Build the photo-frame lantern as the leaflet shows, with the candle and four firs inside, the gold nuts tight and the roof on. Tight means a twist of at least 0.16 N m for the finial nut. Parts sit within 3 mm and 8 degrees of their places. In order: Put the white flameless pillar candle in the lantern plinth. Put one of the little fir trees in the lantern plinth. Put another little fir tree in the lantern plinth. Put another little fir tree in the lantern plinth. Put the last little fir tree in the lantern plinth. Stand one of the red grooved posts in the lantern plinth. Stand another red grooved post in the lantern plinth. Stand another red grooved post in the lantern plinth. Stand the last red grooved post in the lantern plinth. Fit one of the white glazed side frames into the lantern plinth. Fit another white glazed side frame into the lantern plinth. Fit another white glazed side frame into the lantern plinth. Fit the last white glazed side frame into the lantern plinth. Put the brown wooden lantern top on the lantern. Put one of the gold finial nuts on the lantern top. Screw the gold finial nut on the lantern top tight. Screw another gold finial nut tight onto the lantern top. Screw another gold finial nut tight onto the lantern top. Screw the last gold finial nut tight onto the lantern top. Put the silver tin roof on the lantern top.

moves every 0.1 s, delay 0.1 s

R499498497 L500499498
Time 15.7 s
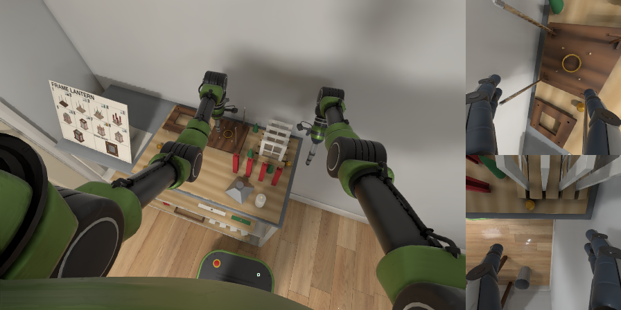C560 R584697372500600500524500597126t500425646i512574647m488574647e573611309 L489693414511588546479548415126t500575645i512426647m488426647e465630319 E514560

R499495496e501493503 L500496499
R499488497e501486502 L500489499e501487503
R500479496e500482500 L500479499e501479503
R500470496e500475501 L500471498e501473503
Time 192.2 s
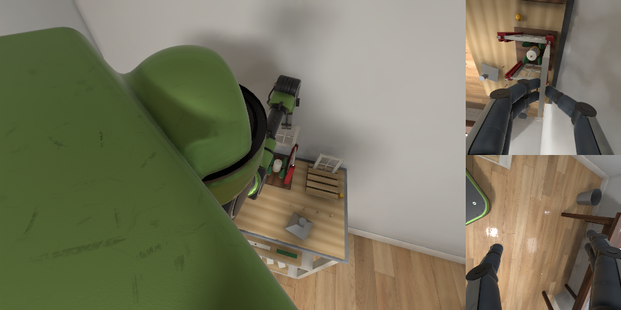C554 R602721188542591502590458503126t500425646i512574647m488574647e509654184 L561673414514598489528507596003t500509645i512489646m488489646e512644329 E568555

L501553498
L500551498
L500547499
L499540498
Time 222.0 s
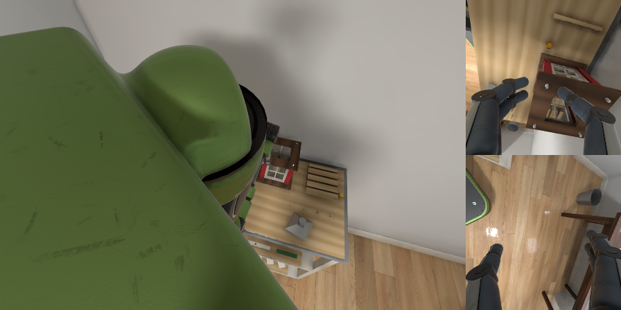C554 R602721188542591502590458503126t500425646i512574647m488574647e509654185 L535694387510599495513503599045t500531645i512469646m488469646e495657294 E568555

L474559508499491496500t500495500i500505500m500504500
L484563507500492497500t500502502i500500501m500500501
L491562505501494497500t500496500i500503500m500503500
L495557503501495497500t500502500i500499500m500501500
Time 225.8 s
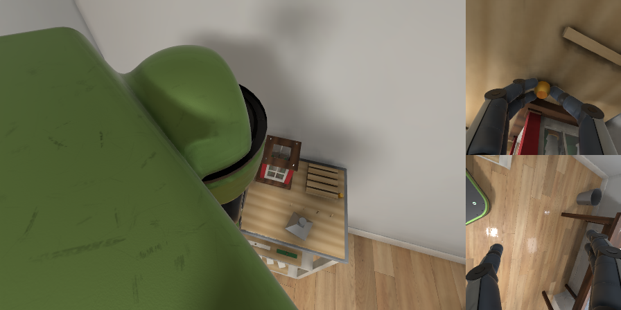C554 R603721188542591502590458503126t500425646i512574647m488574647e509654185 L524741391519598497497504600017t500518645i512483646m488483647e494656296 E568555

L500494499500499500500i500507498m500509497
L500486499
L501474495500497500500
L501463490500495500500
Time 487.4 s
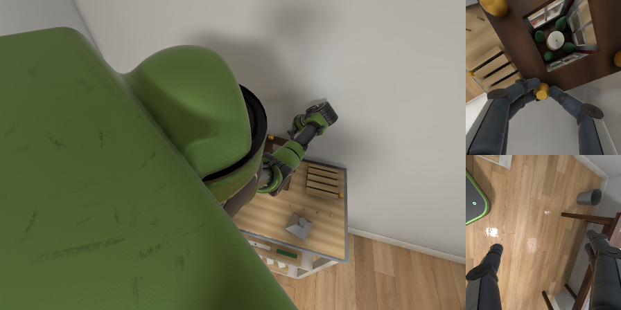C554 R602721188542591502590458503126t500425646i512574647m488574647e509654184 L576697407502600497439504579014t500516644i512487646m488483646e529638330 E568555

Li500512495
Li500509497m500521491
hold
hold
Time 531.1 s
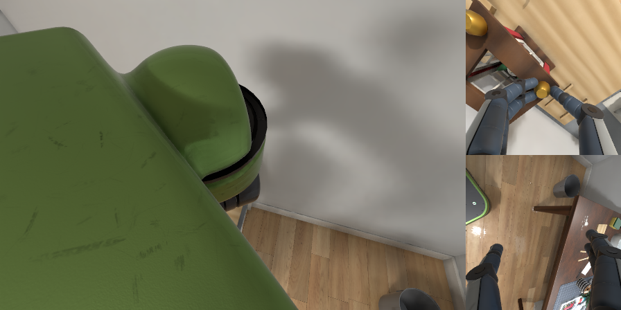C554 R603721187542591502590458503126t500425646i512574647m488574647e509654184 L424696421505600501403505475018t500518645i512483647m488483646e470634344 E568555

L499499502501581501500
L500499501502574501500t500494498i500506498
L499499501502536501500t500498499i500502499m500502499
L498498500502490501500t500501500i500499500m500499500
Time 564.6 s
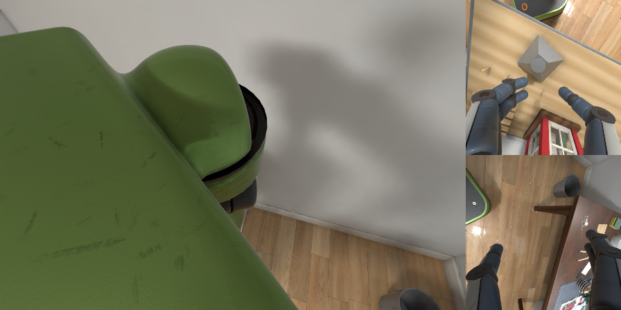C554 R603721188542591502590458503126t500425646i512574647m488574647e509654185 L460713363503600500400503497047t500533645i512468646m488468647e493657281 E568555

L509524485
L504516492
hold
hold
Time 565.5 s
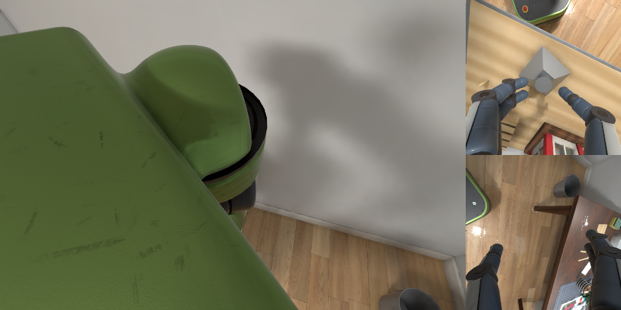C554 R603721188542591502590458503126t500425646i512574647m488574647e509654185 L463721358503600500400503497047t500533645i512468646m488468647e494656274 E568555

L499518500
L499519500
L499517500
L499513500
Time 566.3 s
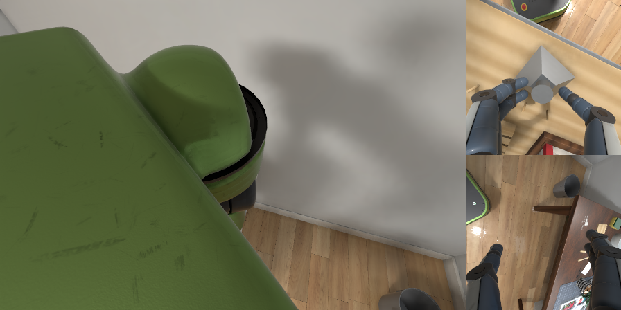C554 R603721188542591502590458503126t500425646i512574647m488574647e509654185 L463729358503600500400503497047t500533645i512468646m488468647e494656276 E568555

Lt500495500i500505500m500505500
hold
Lt500495500i500505500m500505500
Lt500495500i500505500m500505500
Lt500495500i500505500m500505500
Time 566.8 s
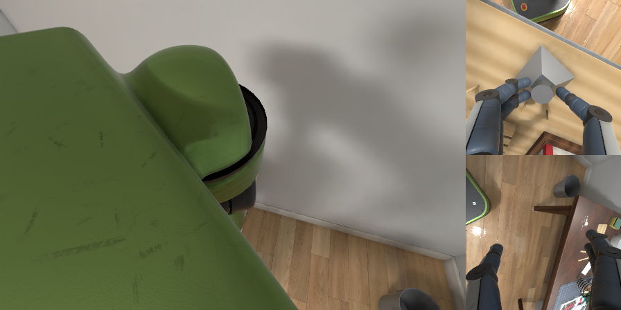C554 R603721188542591502590458503126t500425646i512574647m488574647e509654185 L463729358503600500400503497037t500528645i512473646m488473647e494656276 E568555

Lt500495500i500505500m500505500
Lt500495500i500505500m500505500
Lt500495500i500505500m500505500
Lt500495500i500505500m500505500
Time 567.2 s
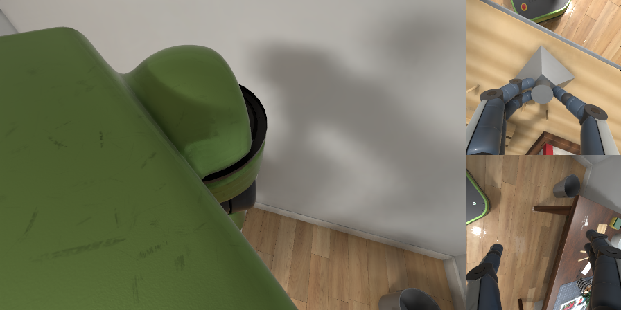C554 R603721188542591502590458503126t500425646i512574647m488574647e509654185 L463729358503600500400503497026t500522645i512479646m488479647e494656276 E568555

Lt500495500i500505500m500505500
Lt500501500i500505500m500501500
Lt500496499i500503499m500503499
Lt500490496i500507497m500508497
Lt500483492i500511495m500512495
Lt500485494i500510496m500511496
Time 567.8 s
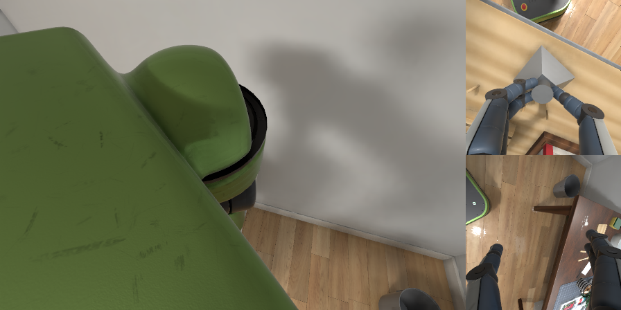C554 R603721188542591502590458503126t500425646i512574647m488574647e509654185 L463729358503600500400503497018t500519646i512483647m488483647e494656276 E568555

Li500510496m500511496
Li500511496m500512496
Lt500486495
hold
Li500512496
Lt500485494m500513496
hold
Lm500513495
hold
L499500500
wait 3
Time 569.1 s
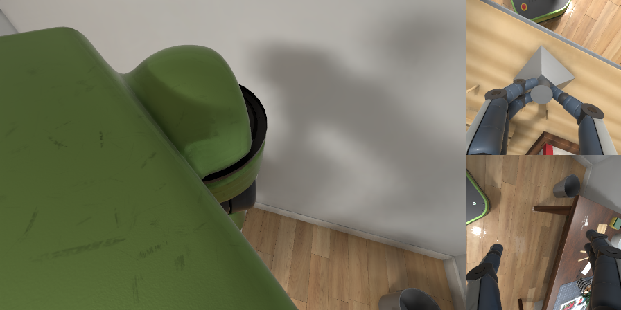C554 R603721188542591502590458503126t500425646i512574647m488574647e509654185 L463729359503600500400503497016t500517645i512484646m488483646e494656276 E568555

L500490500
L500478500
L500463501500499500500
L499452501
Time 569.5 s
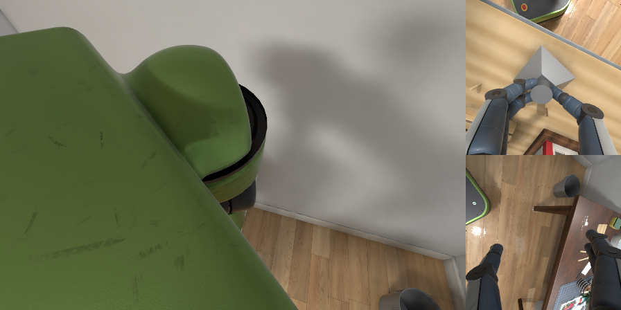C554 R603721188542591502590457503126t500425646i512574647m488574647e509654185 L463726359503600500400503497016t500517645i512484646m488483646e494656275 E568555

L499441503
L498433504500498500500
L498428508
L497426512500497500500
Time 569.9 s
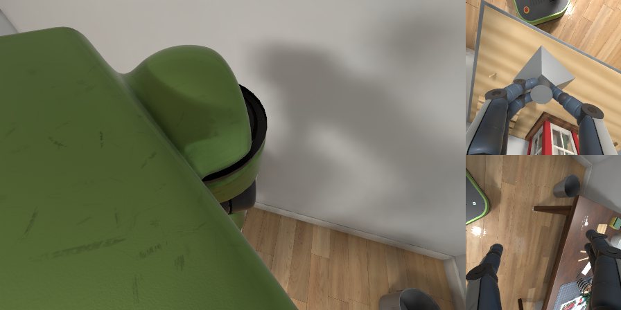C554 R603721188542591502590457503126t500425646i512574647m488574647e509654185 L462708360503600501400503495016t500517645i512484646m488483646e494656275 E568555

L494430521
L491435531500497500500
L488446545500496500500
L485456556500495500500
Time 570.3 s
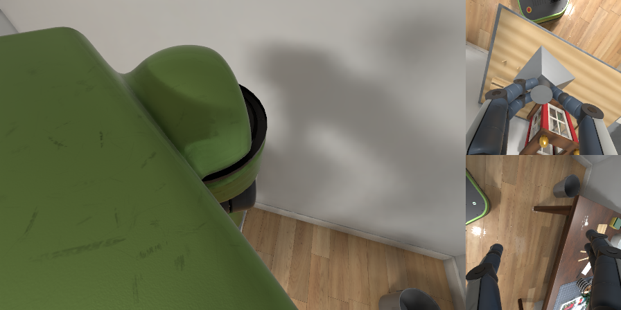C554 R603721188542591502590458503126t500425646i512574647m488574647e509654185 L460686367503600501400503493016t500517645i512484646m488483646e492657285 E568555

L483468564500495500500
L482477568500494500500
L481485570499494499500
L481489572499494499500
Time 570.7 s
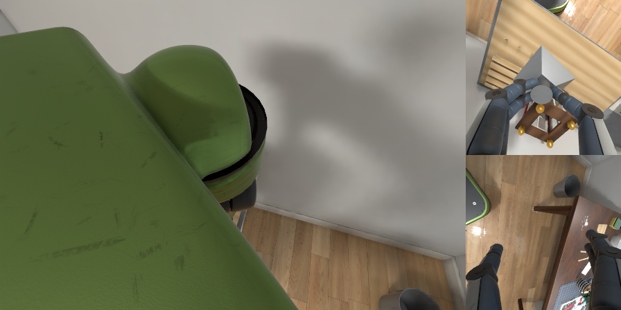C554 R603721188542591502590457503126t500425646i512574647m488574647e509654184 L456676386503600501401503487016t500517645i512484646m488483646e488655307 E568555

L481493572500494499500
L481496572500494500500
L482500568501495500500
L483504564501495500500
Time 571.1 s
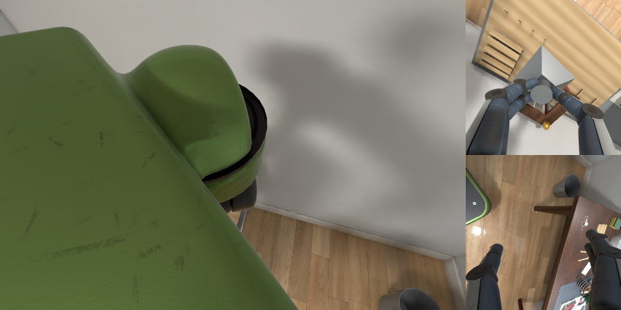C554 R603721188542591502590457503126t500425646i512574647m488574647e509654184 L450675409504600500402504480016t500517645i512484646m488483646e483646330 E568555

L485509555501496500500
L488513546501496501500
L492517532502496501500
L495518520
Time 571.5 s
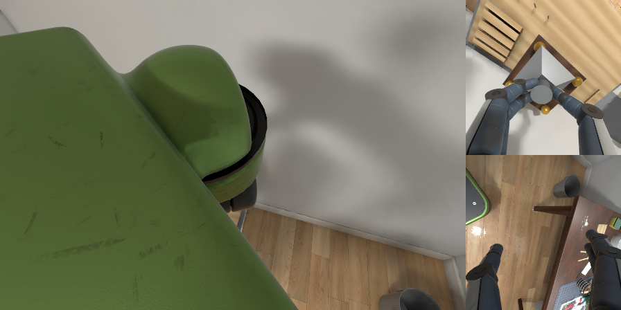C554 R603721187542591502590457503126t500425646i512574647m488574647e509654184 L445678427504600499403503476016t500517645i512484646m488483646e479635346 E568555

L497514510502498500500
hold
L499503500
hold
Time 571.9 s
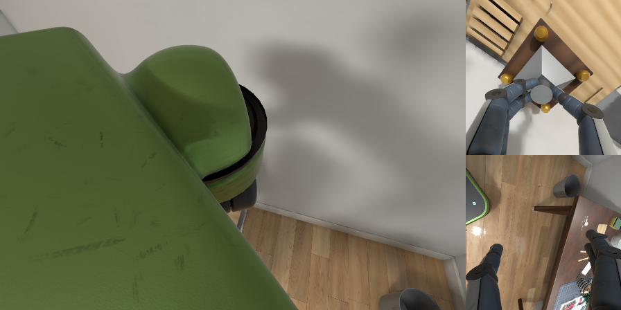C554 R603721187542591502590458503126t500425646i512574647m488574647e509654184 L444682431503600501404504474016t500517645i512484646m488483646e478631351 E568555

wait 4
L500498498
hold
hold
hold
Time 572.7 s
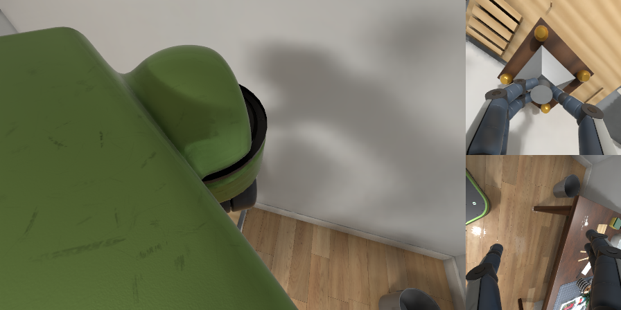C554 R603721187542591502590457503126t500425646i512574647m488574647e509654184 L444682431503600501404504473016t500517645i512484646m488483646e478631351 E568555

L499502499
L498506499501499499500
L498507499
L498507499
L499505498
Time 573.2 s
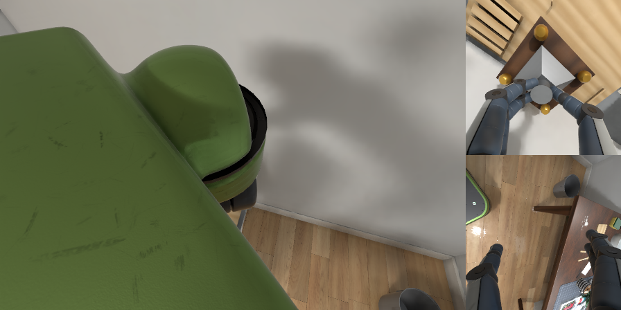C554 R603721187542591502590458503126t500425646i512574647m488574647e509654184 L444684431504600502404504473016t500517645i512484646m488483646e478631350 E568555

L499505498
L500506498
L500507499
L500505499
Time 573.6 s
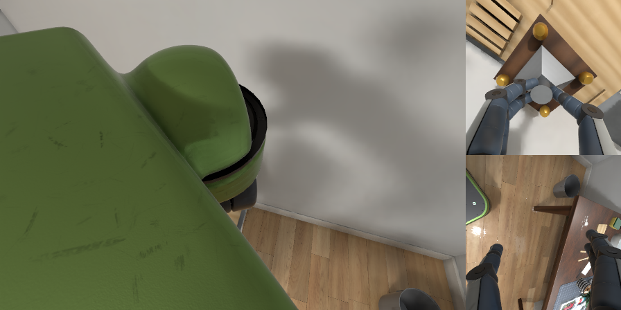C554 R603721187542591502590457503126t500425646i512574647m488574647e509654184 L444686431504600502404505473016t500517645i512484646m488483646e478631350 E568555

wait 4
Lt500489496i500509496m500510496
Lt500496499i500503499m500504499
Lt500501500i500499500m500499500
Lt500502500i500498500m500498500
Lt500503500i500497500m500497500
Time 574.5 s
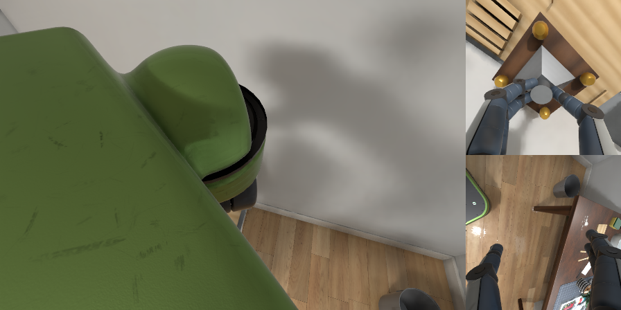C554 R603721188542591502590458503126t500425646i512574647m488574647e509654184 L444687431504600502404505473020t500519645i512482646m488481647e477631351 E568555

Lt500504500i500496500m500496500
Lt500513500i500487500m500487500
Li500487500
Li500490500
Lt500504500
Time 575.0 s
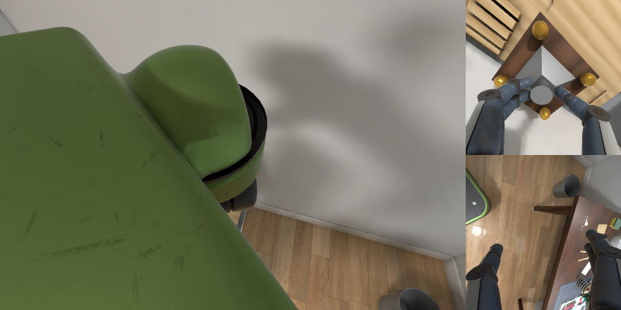C554 R603721187542591502590457503126t500425646i512574647m488574647e509654184 L444687431504600502404505473039t500529645i512473646m488472647e478631350 E568555

hold
hold
L500497499
L500487499
L500475497
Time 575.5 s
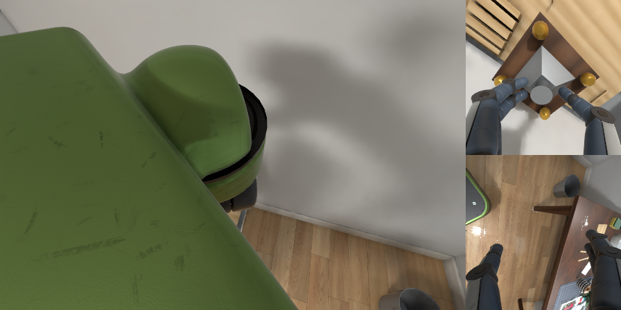C554 R603721187542591502590457503126t500425646i512574647m488574647e509654184 L444687431504600502404505473047t500533645i512468646m488468647e478631350 E568555

L503465489501501501500
L506462479503502503500
L510463467504504504500
L513466458505505505500
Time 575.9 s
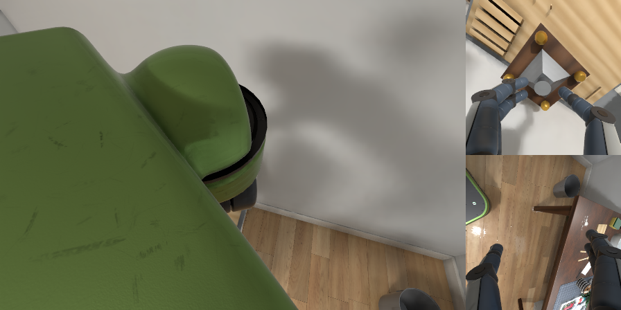C554 R603721187542591502590457503126t500425646i512574647m488574647e510654184 L445677428503600504404504474047t500533645i512468646m488468647e478633348 E568555

L515469452506506505500
L516471449506506505500
L516475450506506504500
L515480453505505504500
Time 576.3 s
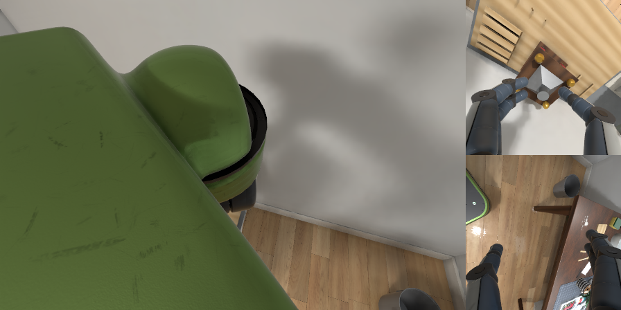C554 R603721188542591502590458503126t500425646i512574647m488574647e509654184 L449668414498599511402500480047t500533645i512468646m488468647e482643335 E568555

L513487459504504504500
L510494466504504503500
L507497477
L503499487
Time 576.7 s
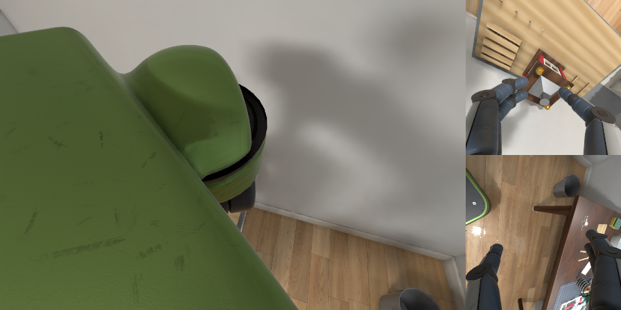C554 R603721188542591502590457503126t500425646i512574647m488574647e509654185 L453664402494599516401497485047t500533645i512468646m488468647e486650323 E568555

hold
hold
hold
hold
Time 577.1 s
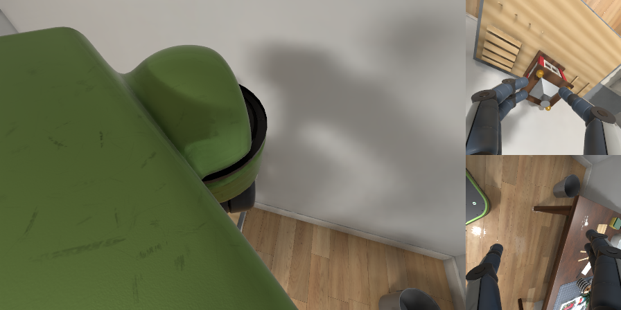C554 R603721188542591502590457503126t500425646i512574647m488574647e509654184 L454664400494598517401497486047t500533645i512468646m488468647e487651319 E568555

hold
L500499498
hold
hold
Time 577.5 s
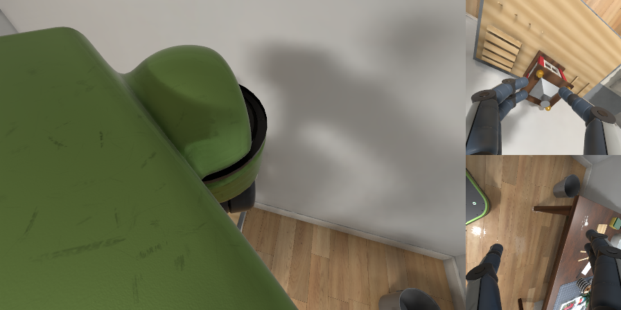C554 R603721188542591502590458503126t500425646i512574647m488574647e509654184 L454664400494598517401497486047t500533645i512468646m488468647e487651319 E568555

hold
hold
hold
hold
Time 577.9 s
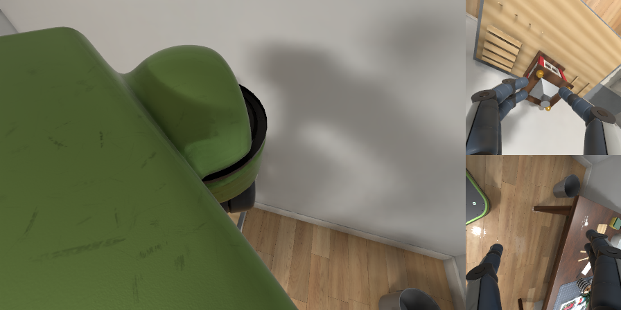C554 R603721188542591502590457503126t500425646i512574647m488574647e509654184 L454664400494598517401497486047t500533645i512468646m488468647e487651319 E568555

done
